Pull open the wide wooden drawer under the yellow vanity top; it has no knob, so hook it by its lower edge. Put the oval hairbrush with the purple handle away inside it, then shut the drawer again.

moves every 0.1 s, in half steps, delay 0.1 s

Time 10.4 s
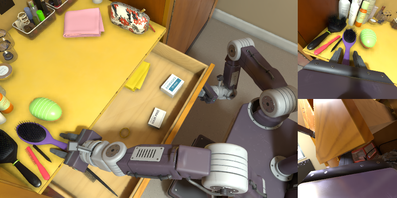C562 R556729383408468478469527591000e613691417 L438685308424557531538500592044e546619275

L501502498501500498460
L503502500501502498470
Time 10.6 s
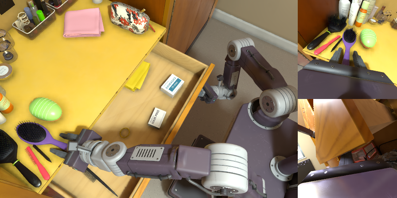C562 R556729383408468478469527591000e613691417 L438685308424557531538500593030e546619275

hold
hold
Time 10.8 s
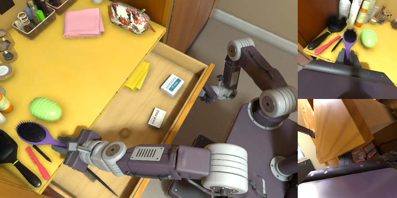C562 R556729383408468478469527591000e613691417 L438685308424558531538500593021e546620275

L503494500502500501500
L503482500503500503500
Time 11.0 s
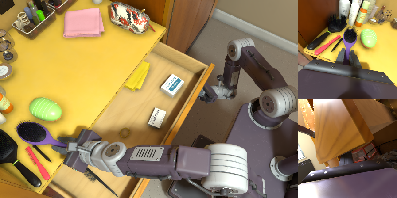C562 R556729383408468478469527591000e613691417 L438685308424558531538500592021e546620275

L504462498505502504500
L507446495503502505500
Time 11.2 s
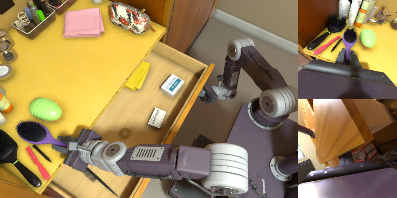C562 R556729383408468478469527591000e613691417 L438684308424557531538500592021e547619275

L507444495503502505500
L507452495503500505500
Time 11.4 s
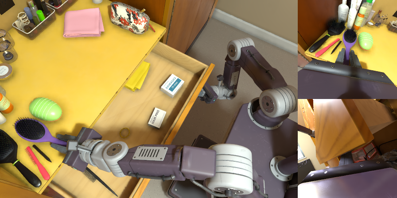C562 R556729383408468478469527591000e613691417 L438677308423555533539499592021e550617274

L505468494
hold
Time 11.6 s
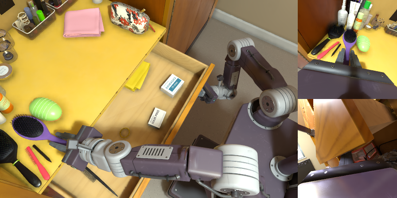C562 R556729383408468478469527591000e613691417 L439674308423554533539499592021e551617274

L501494496502500501500
hold
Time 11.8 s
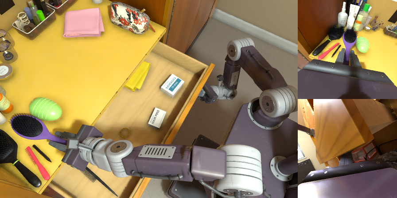C562 R556729383408468478469527591000e613691417 L439672308422554533539499592021e552616274

hold
R504518493499500494500 L511472499502506501500
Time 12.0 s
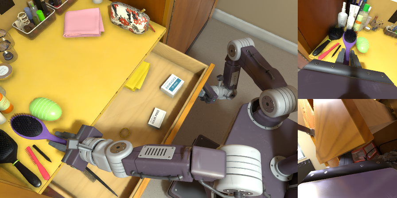C562 R556729383408468478469527591000e613691417 L439672308422553534539499592021e552616274

R513542487501500493500 L523448506500514503500
R539544475 L537448521500524503500
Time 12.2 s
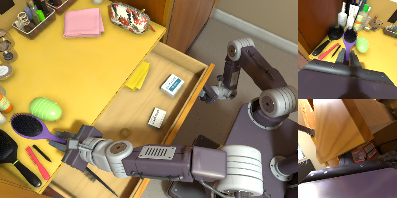C562 R556730382408468478469528591000e614691417 L440671308423553535540499591021e553616273

R563526461502500494500 L545466537500532503500
R575508453501498493500 L554482545500538500500
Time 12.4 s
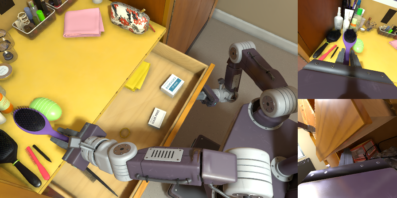C562 R560735380407470478469528591000e618696417 L444665309425552541548499588021e556614272

R574490455502498494500 L560490547501540498500
R551460472502498494500 L563498549500540497500
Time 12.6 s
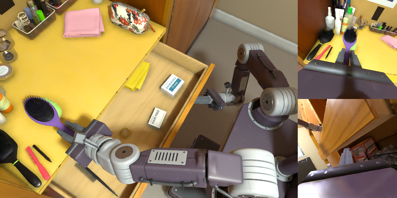C562 R568736375406472478470528591000e631698418 L449663314431552551559500581021e557614272

R526432490502498494500 L565504551500538497500
R509430502 L565508551498538499500
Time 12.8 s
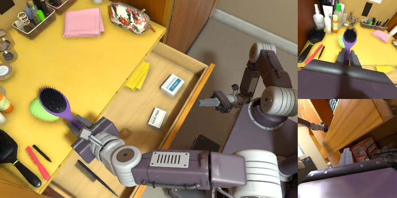C562 R574733372406474479471528591000e642695418 L456663319440553560570499571021e558613271

R502442507501498498500 L562512551498540499500
R501468506 L562514551498540499500
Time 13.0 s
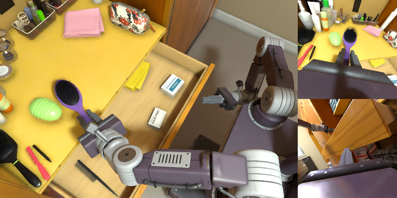C562 R575724372405476478471528592000e645684419 L464664326451554569581500558021e558613272

R502488501 L562516551498540499500
L561518548496540499500
